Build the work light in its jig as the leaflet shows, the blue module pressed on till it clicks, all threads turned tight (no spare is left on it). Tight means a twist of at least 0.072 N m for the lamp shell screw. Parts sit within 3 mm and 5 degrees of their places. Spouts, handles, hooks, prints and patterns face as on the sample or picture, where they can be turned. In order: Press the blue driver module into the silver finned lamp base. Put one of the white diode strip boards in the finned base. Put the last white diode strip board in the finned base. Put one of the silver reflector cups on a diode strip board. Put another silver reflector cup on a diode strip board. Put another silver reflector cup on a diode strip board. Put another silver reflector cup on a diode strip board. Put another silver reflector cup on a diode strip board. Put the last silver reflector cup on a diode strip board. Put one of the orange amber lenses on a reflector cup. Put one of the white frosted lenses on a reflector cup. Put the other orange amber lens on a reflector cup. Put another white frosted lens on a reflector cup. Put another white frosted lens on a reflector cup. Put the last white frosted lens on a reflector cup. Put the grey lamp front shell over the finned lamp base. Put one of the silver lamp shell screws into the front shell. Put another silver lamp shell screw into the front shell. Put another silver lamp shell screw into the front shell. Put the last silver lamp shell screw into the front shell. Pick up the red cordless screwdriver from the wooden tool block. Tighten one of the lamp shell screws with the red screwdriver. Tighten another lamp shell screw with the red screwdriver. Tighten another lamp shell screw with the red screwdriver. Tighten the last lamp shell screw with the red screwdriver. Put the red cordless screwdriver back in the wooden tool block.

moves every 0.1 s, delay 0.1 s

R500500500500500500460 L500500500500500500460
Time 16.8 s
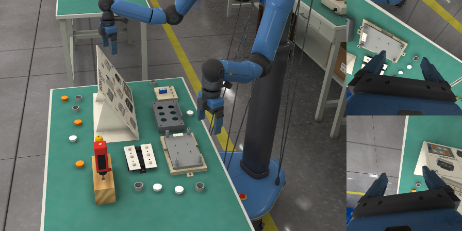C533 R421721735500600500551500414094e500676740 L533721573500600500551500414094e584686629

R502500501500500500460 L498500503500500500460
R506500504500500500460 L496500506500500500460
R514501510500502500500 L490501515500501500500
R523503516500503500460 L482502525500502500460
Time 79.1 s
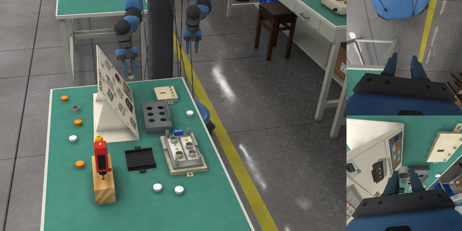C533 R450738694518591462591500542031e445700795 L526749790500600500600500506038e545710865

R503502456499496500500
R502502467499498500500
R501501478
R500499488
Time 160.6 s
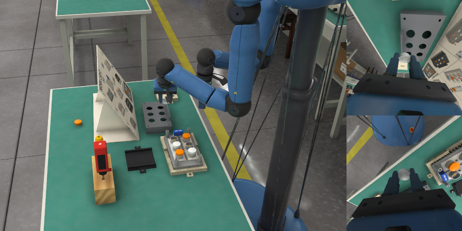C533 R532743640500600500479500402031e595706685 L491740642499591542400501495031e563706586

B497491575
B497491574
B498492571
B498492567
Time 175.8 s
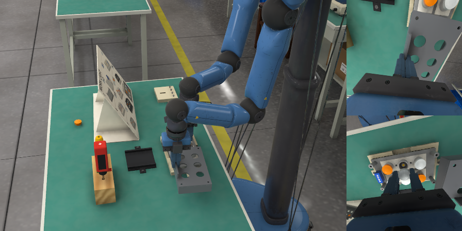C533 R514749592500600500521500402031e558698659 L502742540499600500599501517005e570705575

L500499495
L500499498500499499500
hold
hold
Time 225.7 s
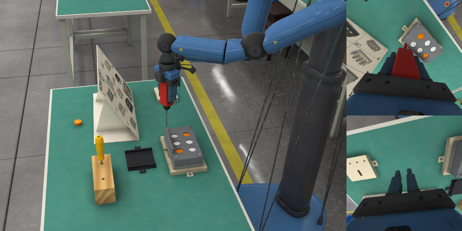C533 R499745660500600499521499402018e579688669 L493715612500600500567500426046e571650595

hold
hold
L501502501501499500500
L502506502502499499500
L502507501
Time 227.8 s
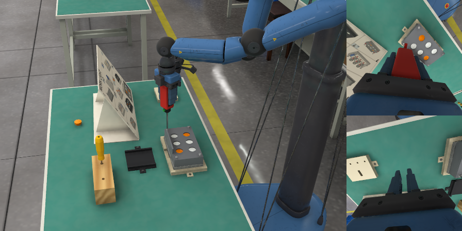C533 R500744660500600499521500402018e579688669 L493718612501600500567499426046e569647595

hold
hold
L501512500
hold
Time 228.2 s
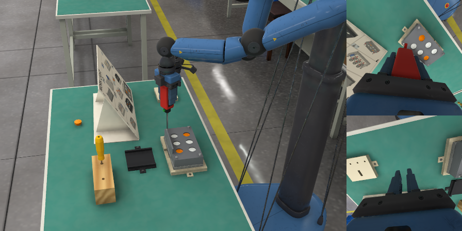C533 R500744660500600499521500402018e579688669 L494719612501600500567499426046e569647595

hold
hold
hold
hold
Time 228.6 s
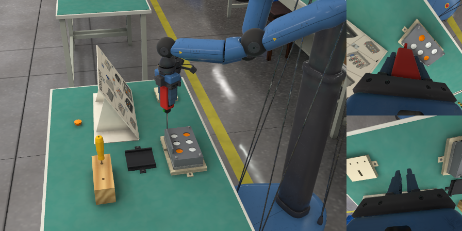C533 R500744660500600499521500402018e579688669 L494719612501600500567499426046e569647595

hold
hold
L501511500
hold
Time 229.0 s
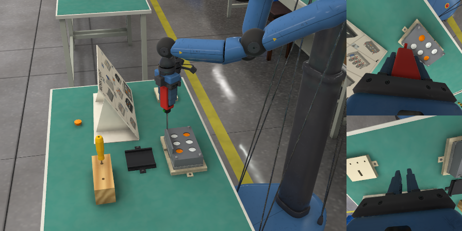C533 R499745660500600499521500402018e579688669 L494719612501600500568500426046e569647595

hold
hold
hold
L500510500
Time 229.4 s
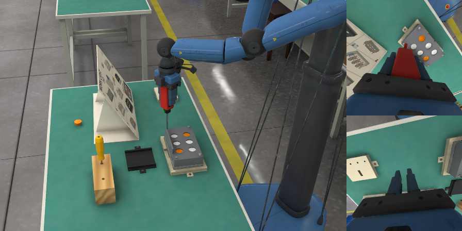C533 R500744661500600499521499402018e579688669 L494719612501600500569499428046e569647595

hold
L500507500501500501500
L500502500501497501500
L500497500501496500500
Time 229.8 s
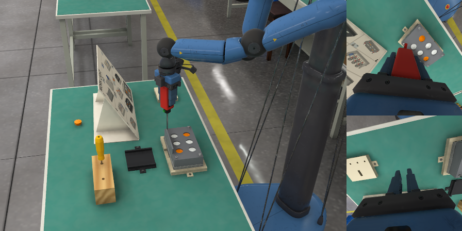C533 R499745660500600499521499402018e579688669 L494719612501600501570500429046e570648595

L500492501501497500500
L504489502
L512493502
L520497503500501500500
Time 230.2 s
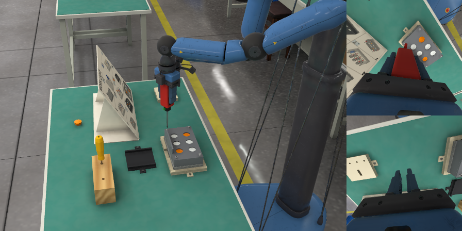C533 R499745660500600499521499402018e579688669 L495717613501600502572501430046e573652594

L527497504500502500500
L531497504500503500500
L533496505500503500500
L529495505500503500500
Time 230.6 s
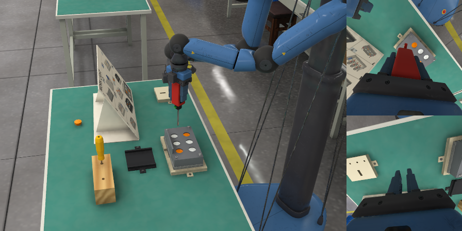C533 R499745660500600499521499402018e579688669 L508715615500600502569501428046e585665594

L522496504
L514497502500502499500
L507498501
L502498500
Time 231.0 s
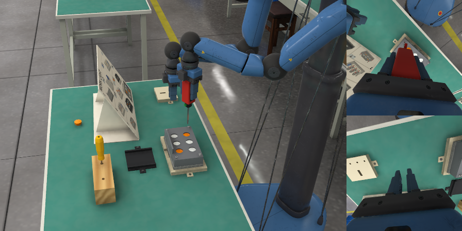C533 R499745660500600499521499402018e579688669 L515714616501600502567501426046e591670593

L501499500
hold
hold
hold
hold
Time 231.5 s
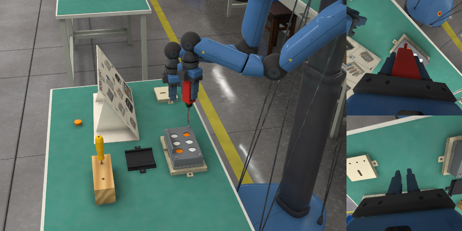C533 R499745660500600500521499402018e579688669 L516714616501600502567501426046e591670593

L501502502499500501500
L503506504
L503508503
L501508501
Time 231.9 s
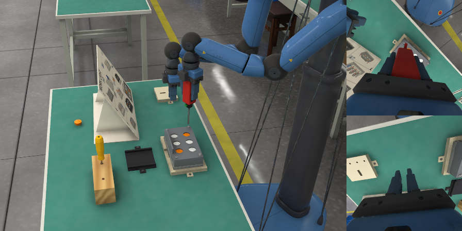C533 R499745660500600500521499402018e579688669 L516716617500600501567500426046e592670594

L500510500
L500511500
L500512500
L500512500
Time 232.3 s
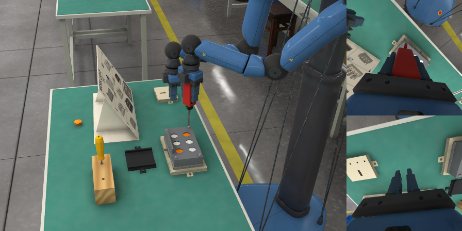C533 R500744660500600500521500402018e579688669 L516718617500600500567500426046e591670594

hold
hold
L500512500
hold
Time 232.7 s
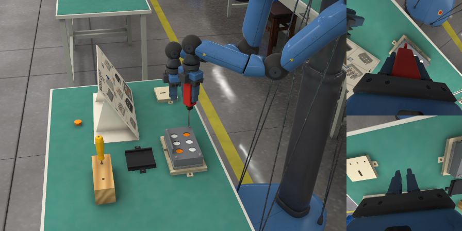C533 R500745660500600499521500402018e579688669 L516718617501600500567500426046e591670594

hold
L500512500
L500512500
hold
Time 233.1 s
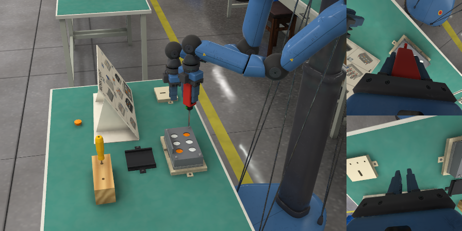C533 R500744660500600499521500402018e579688669 L516718617500600500567500426046e591670594

L500512500
hold
hold
hold
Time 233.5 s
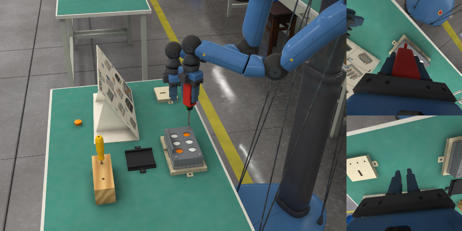C533 R500744660500600499521500402018e579688669 L516719617501600500567500426046e591670594

hold
hold
L500512500
hold
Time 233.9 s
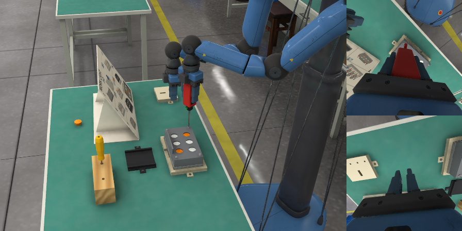C533 R500744660500600499521500402018e579688669 L516719617501600500567500426046e591670594

hold
hold
hold
hold
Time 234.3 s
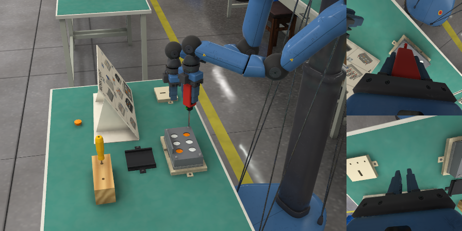C533 R500744660500600499521500402018e579688669 L516719617501600500567500426046e591670594

hold
L500511500
hold
hold
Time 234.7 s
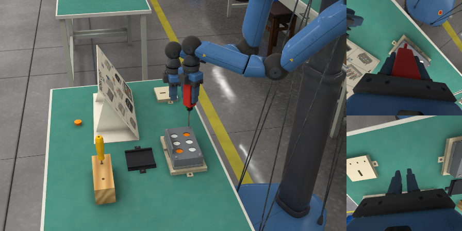C533 R500744660500600499521500402018e579688669 L516719617501600500567500426046e591670594

hold
hold
hold
hold
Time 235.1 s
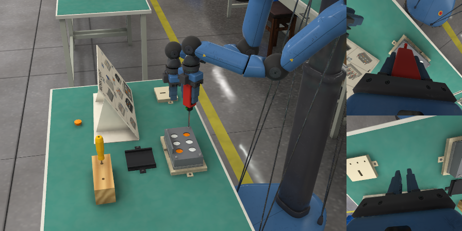C533 R500744660500600499521500402018e579688669 L516719617501600500568500427046e591670594

L500510500
hold
L500508500501500501500
L500502500501497501500
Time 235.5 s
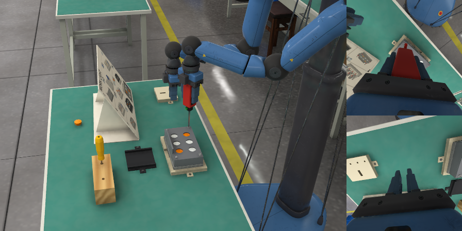C533 R499744660500600499521500402018e579688669 L516719617500600500569500427046e592670594

L500497500501496500500
L500492500500497500500
L501490497
L503493489
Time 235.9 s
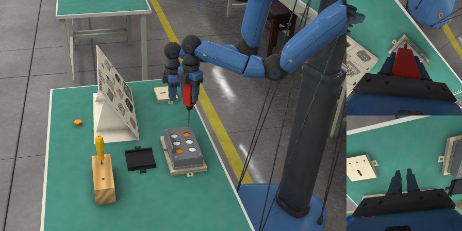C533 R499745660500600499521499402018e579688669 L516717616500600500572500430046e592671594

L505497479
L506498469500501500500
L507498462500502500500
L507498457500502500500
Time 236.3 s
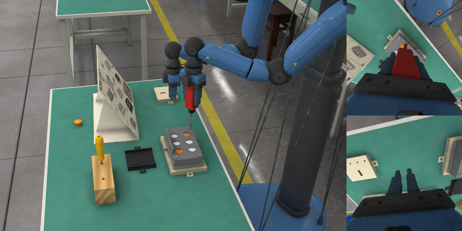C533 R499745661500600499521499402018e579688669 L519716604500600501570501429046e596674588

L508498455500502500500
L509497454500502500500
L509496456
L508495459499501500500
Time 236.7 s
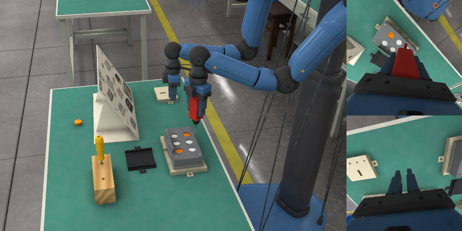C533 R499745660500600499521499402018e579688669 L523715581500600501568501427046e600677580

L507496465499502500500
L505497474
L503498483
L502498491
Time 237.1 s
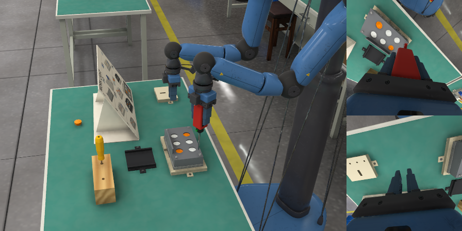C533 R499745660500600500521500402018e579688669 L525714571500600501567501426046e602678576

L501498497
hold
hold
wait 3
L502503502500500499500
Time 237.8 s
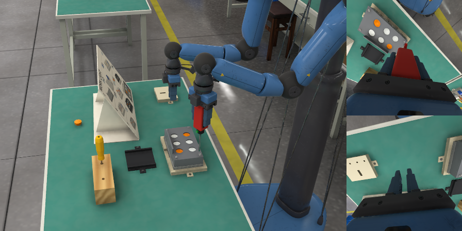C533 R499745660500600500521499402018e579688669 L525714570500600501567501426046e602678575

L503507504
L503508503501501500500
L501507501
L500509500500500500500
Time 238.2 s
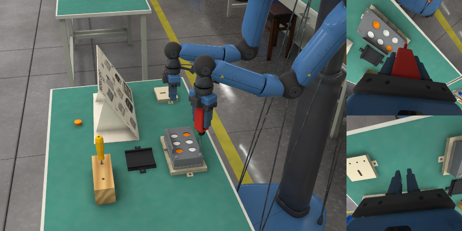C533 R499745660500600499521499402018e579688669 L526718571501600501567501425046e603679576

L500511500
L501511500
hold
hold
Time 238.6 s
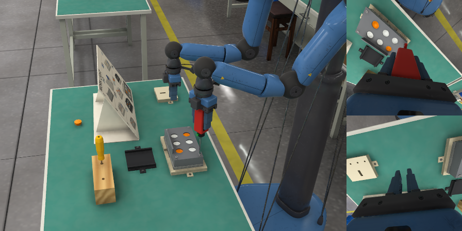C533 R500744661500600499521499402018e579688669 L526718571500600500567500426046e603678576

L500511500
hold
L501511500
hold
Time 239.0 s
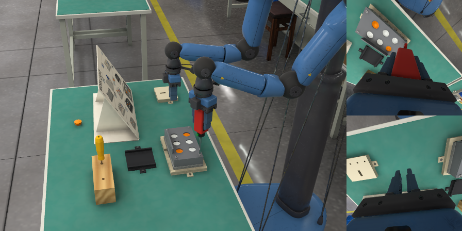C533 R499745661500600499521499402018e579688669 L526718571501600501567500426046e602678576

L501511500
hold
L501511500
hold
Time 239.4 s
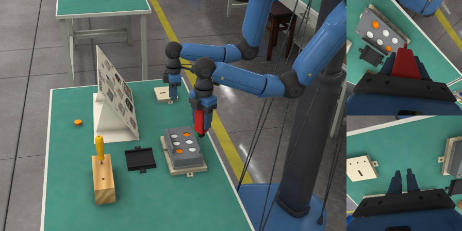C533 R499745661500600499521499402018e579688669 L526719571501600500567500426046e602678576

L501511500
hold
hold
L501511500
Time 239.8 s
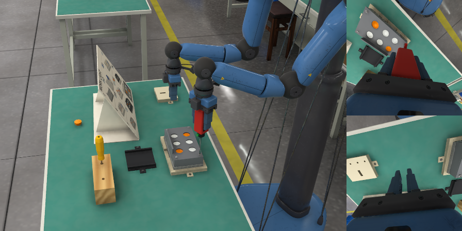C533 R499745661500600499521499402018e579688669 L526719571500600500567500426046e603678576

hold
hold
hold
L501511500
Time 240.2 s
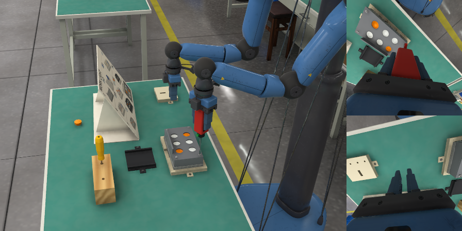C533 R499745661500600499521499402018e579688669 L526719571500600500567500426046e603678576

hold
hold
hold
hold
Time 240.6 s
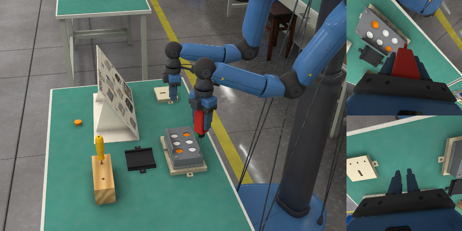C533 R499745661500600499521499402018e579688669 L526719571500600500567500426046e603678576

hold
hold
L501511500
hold
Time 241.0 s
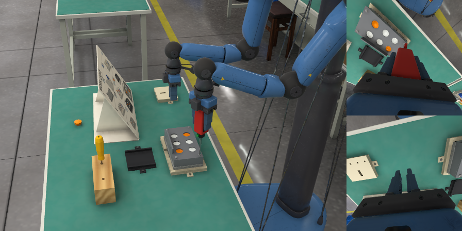C533 R499745661500600499521499402018e579688669 L526719571500600501568500427046e603678576

hold
L500505500501499499500
L500499500501496499500
L501494500501496500500
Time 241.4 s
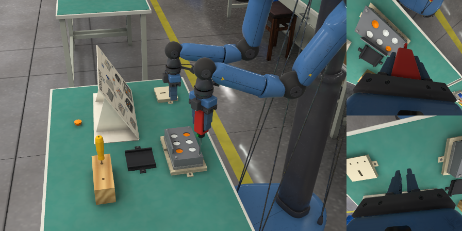C533 R499745661500600499521499402018e579688669 L526719571501600501569500428046e603679576

L500490500
L494491499500500500500
L486495497
L477497495500501500500
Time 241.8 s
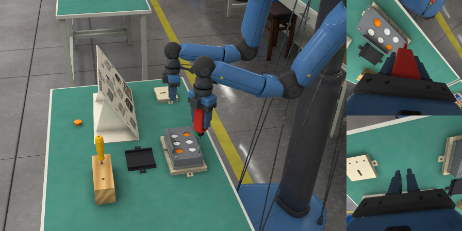C533 R499745660500600500521500402018e579688669 L524717571501600501571500429046e599677575

L469497493500502500500
L465496492500503500500
L466495492500503500500
L473494494500502501500
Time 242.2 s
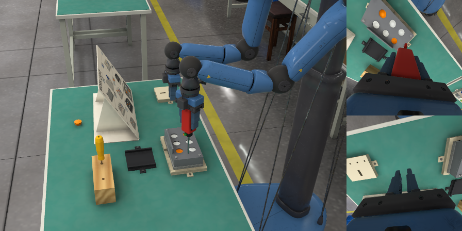C533 R499745660500600500521500402018e579688669 L510716567502600502568500427046e586668573

L482495496500502501500
L491496498
L496497499
hold
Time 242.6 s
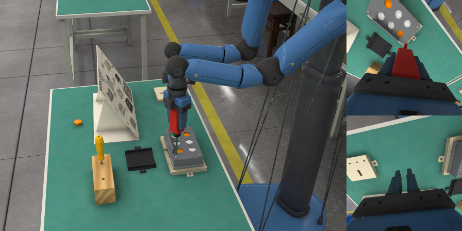C533 R499745660500600500521499402018e579688669 L503714566501600502567500426046e581663572

hold
hold
hold
hold
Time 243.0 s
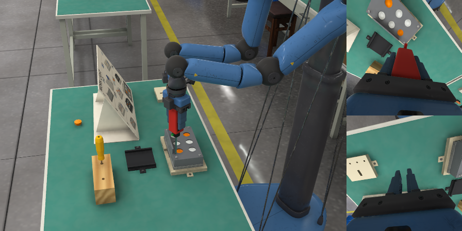C533 R499745660500600500521499402018e579688669 L502714566501600502567501426046e581663572

L502502502499500500500
L503505504
L503507504
L501508502
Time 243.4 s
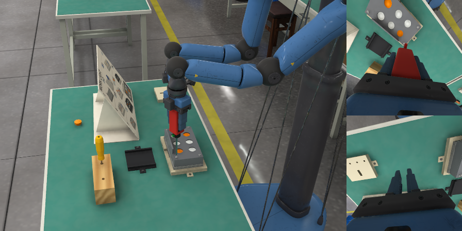C533 R499745660500600500521499402018e579688669 L503717567501600501567500426046e582664573

L500510500
L501511500
L501511500
hold
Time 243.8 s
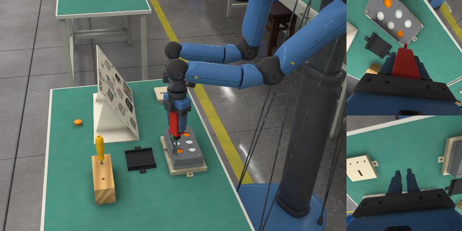C533 R500744661500600499521499402018e579688669 L503718567501600500567500426046e582663573

hold
hold
L501511500
hold
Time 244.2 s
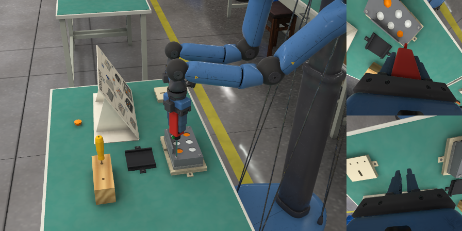C533 R499745661500600499521499402018e579688669 L503718567501600500567499426046e581663573

hold
L501511500
hold
hold
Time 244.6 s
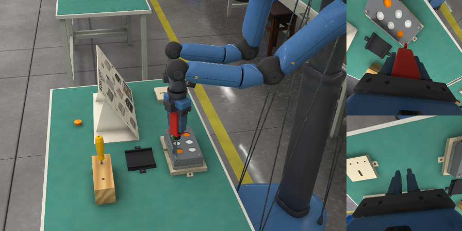C533 R500744661500600499521499402018e579688669 L503719567501600500567500426046e581663573

L501511500
hold
hold
hold
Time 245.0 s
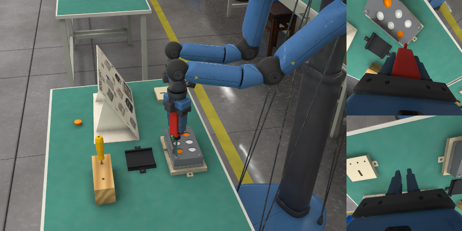C533 R499745661500600499521499402018e579688669 L503719567501600500567499426046e582663573

L501511500
hold
hold
hold
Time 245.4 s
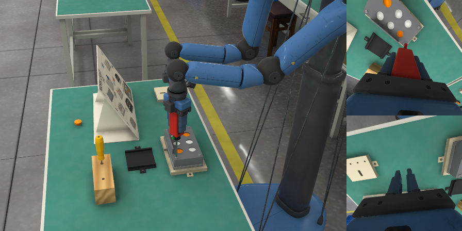C533 R499745661500600499521499402018e579688669 L503719567501600500567500426046e582663573

hold
hold
L501510500
hold
